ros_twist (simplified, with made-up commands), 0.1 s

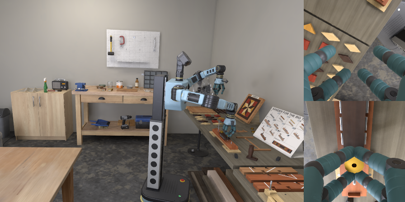R 472 -138 88, 0 0 -100, 95 30 0, 0, tips 19 -5 130, 19 6 130, -19 6 130, -19 -5 130. L 394 251 347, 0 -1 -100, -69 -73 0, 48, tips 19 32 131, 19 -32 131, -19 -13 131, -19 12 131. Base. Camera 236 -1767 660, -22 95 -21, 97 23 4

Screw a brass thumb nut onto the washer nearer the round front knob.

right_twist: {linear: {x: 0.000, y: 0.001, z: -0.017}, angular: {x: 0.00, y: 0.00, z: 0.00}}
right_gripper: {position: 0.000}
right_thumb: {thumb_x: 0.000, thumb_y: 0.000, thumb_z: 0.000}
right_index: {index_x: 0.000, index_y: 0.000, index_z: 0.000}
right_middle: {middle_x: 0.000, middle_y: 0.000, middle_z: 0.000}
right_ring: {ring_x: 0.000, ring_y: 0.000, ring_z: 0.000}
left_twist: {linear: {x: 0.000, y: 0.000, z: 0.000}, angular: {x: 0.00, y: 0.00, z: 0.00}}
left_gripper: {position: 0.048}
left_thumb: {thumb_x: 0.000, thumb_y: 0.000, thumb_z: 0.000}
left_index: {index_x: 0.000, index_y: 0.000, index_z: 0.000}
left_middle: {middle_x: 0.000, middle_y: 0.000, middle_z: 0.000}
left_ring: {ring_x: 0.000, ring_y: 0.000, ring_z: 0.000}
cmd_vel: {linear: {x: 0.000, y: 0.000}, angular: {z: 0.00}}
